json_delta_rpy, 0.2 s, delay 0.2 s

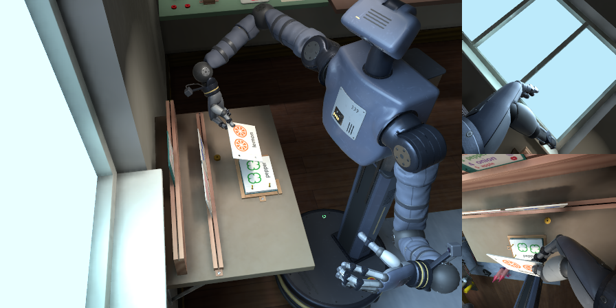R 367 -333 191, -40 86 -31, 25 -23 -94, 0, tips 15 39 125, 24 51 126, 7 54 125, -10 42 56, -22 41 51. L 391 380 443, 48 -87 13, -83 -50 -26, 96, tips 15 12 123, 21 -106 124, 4 -106 125, -13 -107 122, -28 -104 102. Camera 826 687 1313, -27 -60 -75, -90 43 -2

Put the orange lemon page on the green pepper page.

{"right": {"position": {"x": -9.5, "y": 16.9, "z": -32.6}, "rotation": {"roll": 1.7, "pitch": 6.7, "yaw": -0.4}}}
